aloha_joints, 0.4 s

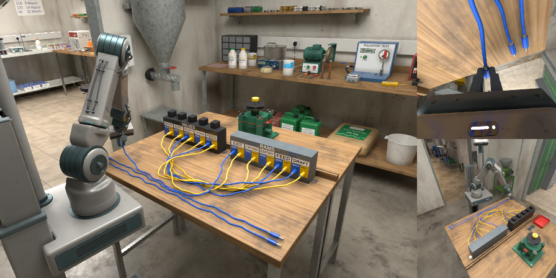R joints -21 31 30 125 12 2 -42, 363 401 75, 12 48 -87, -96 26 1, 13. Torso joints 492. Base. Camera -186 -860 664, 61 68 -41, 73 -68 -4
[-0.374, 0.536, 0.522, 2.187, 0.208, 0.026, -0.735, 0.11, 0.492, 0.000, 0.000, 0.000]

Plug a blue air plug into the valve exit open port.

[-0.642, 0.455, 0.210, 2.179, 0.367, 0.015, -0.548, 0.00, 0.492, 0.000, 0.000, 0.000]
